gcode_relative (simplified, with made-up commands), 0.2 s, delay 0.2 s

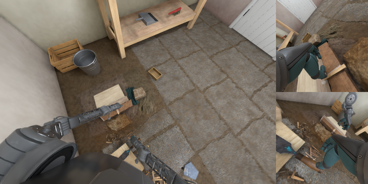R 82 -4 145, -3 -6 -100, 35 94 -7, 50, tips 15 14 125, 21 80 126, 4 79 125, -12 80 122. L 307 315 127, 10 13 -99, -82 58 -1, 15, tips 17 -25 106, 17 -68 108, 6 -43 75, -10 -40 66. Base. Camera 211 24 1155, 33 15 -93, 42 -91 0

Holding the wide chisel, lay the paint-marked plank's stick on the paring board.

T1 G91 G1 X-0.7 Y-4.5 Z-22.3 A0.4 B0.2 C0.5 S48.8
T2 G91 G1 X-6.2 Y3.9 Z-23.5 A0.0 B0.0 C0.0 S15.7
